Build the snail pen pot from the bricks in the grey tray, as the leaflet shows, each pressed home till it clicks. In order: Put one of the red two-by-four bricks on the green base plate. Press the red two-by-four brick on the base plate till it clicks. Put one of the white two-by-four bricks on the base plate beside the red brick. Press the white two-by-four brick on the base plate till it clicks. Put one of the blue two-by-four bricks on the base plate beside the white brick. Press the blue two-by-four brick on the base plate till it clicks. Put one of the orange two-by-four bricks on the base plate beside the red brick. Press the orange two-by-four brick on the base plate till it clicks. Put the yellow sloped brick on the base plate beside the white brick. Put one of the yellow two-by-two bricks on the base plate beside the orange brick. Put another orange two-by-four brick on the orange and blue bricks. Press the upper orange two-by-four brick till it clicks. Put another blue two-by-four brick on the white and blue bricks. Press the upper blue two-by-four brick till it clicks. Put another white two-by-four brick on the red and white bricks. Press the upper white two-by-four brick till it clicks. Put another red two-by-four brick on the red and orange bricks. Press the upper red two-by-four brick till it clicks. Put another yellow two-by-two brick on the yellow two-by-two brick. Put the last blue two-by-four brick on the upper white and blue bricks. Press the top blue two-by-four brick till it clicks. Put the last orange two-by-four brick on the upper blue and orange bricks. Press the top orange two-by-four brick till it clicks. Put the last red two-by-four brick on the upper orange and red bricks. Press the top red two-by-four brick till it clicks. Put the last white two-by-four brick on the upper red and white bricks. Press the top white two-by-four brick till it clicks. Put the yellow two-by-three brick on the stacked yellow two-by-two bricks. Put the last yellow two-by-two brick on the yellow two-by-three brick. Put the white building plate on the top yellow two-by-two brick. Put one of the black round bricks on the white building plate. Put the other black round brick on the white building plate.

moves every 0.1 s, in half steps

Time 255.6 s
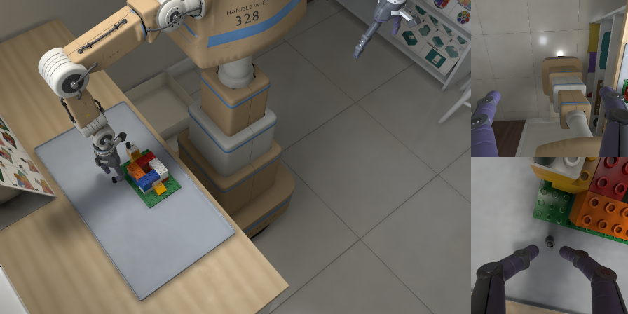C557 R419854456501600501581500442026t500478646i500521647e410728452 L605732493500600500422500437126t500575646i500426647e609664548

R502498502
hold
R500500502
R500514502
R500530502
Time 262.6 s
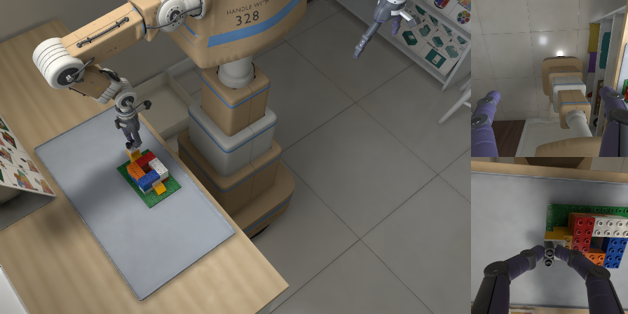C557 R434838478500600500565500424010t500487645i500513646e408722453 L605732493500600500422500437126t500575646i500426647e609664548

R502504502
R502506502
R502506500
hold
hold
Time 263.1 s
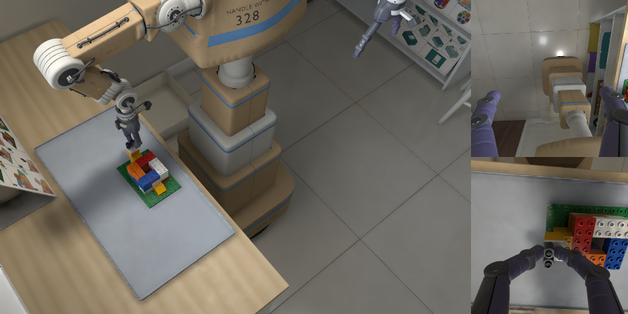C557 R434838478499600500565500424010t500486646i500512646e408723453 L605732493500600500422500437126t500575646i500426647e609664548

R502502500
R502498500
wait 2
R502498502t500508497i500489496
Rt500503499i500496499
Rt500499500i500501500
Rt500497500i500503500
Rt500495500i500505500
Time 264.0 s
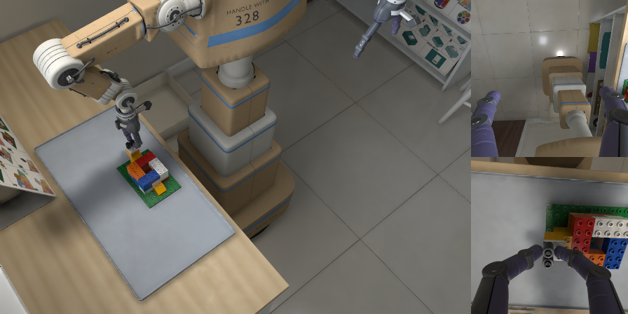C557 R434838478500600500565500424015t500483646i500514646e408723453 L605732493500600500422500437126t500575646i500426647e609664548

R500494502t500494500i500508500
R500474502i500506501
R494452500t500496500i500506501
R469446484t500486500i500516501
R438448465t500484500i500517500
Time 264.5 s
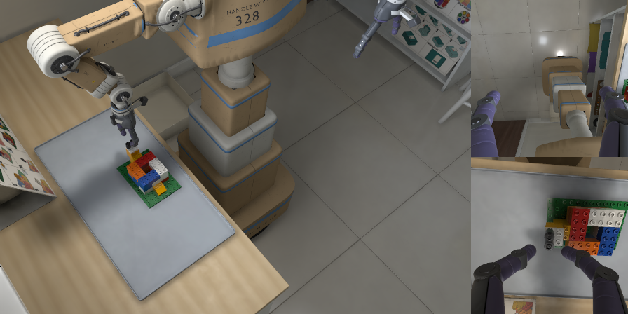C557 R430830475500600500565500424040t500471646i500527647e407714454 L605732493500600500422500437126t500575646i500426647e609664548

R414452450
R409456445
R420464452
R445474469
R471486485i500501500
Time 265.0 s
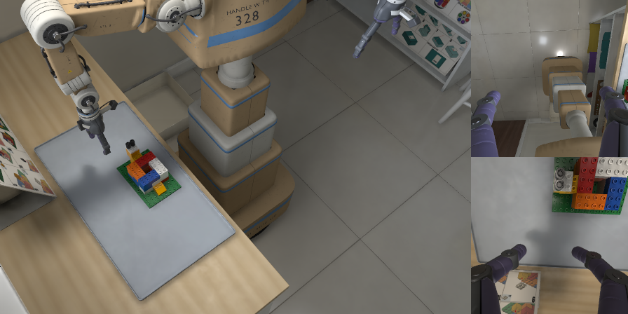C557 R411821463500600500565500424060t500461646i500537647e408695459 L605732493500600500422500437126t500575646i500426647e609664548

R490494497500500500500
hold
hold
hold
hold
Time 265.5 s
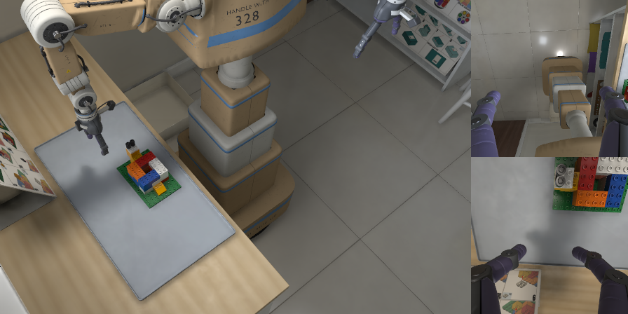C557 R411821463500600500565500424060t500461646i500538647e408694459 L605732493500600500422500437126t500575646i500426647e609664548

hold
hold
hold
hold
hold
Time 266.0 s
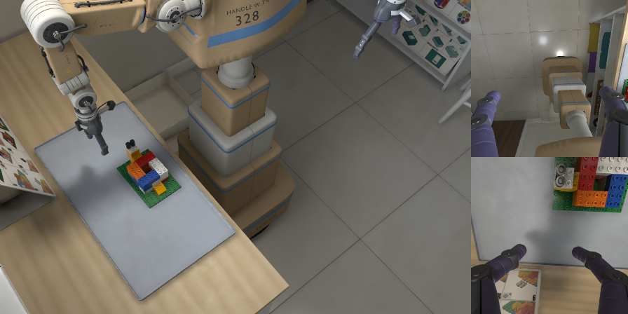C557 R411821463500600500565500424060t500461646i500538647e408694459 L605732493500600500422500437126t500575646i500426647e609664548

done
